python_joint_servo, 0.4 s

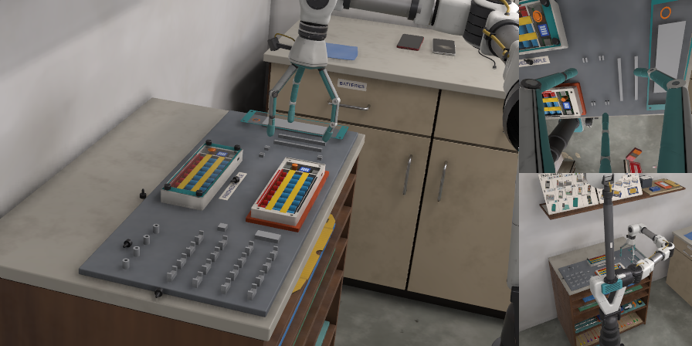R joints 103 75 -93 86 -85 90 -45, 540 -448 70, 5 8 -100, -56 -82 -10, 123, tips 0 -68 200, 59 34 199, -59 34 199. Torso joints 273. Base. Camera 109 1169 757, 27 -86 -43, -94 -33 7
arm.servo_j([1.797, 1.310, -1.623, 1.498, -1.478, 1.570, -0.781])
arm.gripper.move(0.123)
arm.move_thumb(0.000, -0.068, 0.200)
arm.move_index(0.059, 0.034, 0.199)
arm.move_middle(-0.059, 0.034, 0.199)
torso.move(0.273)
base.move(0.000, 0.000, 0.000)

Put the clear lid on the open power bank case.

arm.servo_j([1.837, 1.220, -1.682, 1.089, -1.526, 1.626, -1.609])
arm.gripper.move(0.124)
arm.move_thumb(0.000, -0.067, 0.200)
arm.move_index(0.060, 0.034, 0.199)
torso.move(0.271)
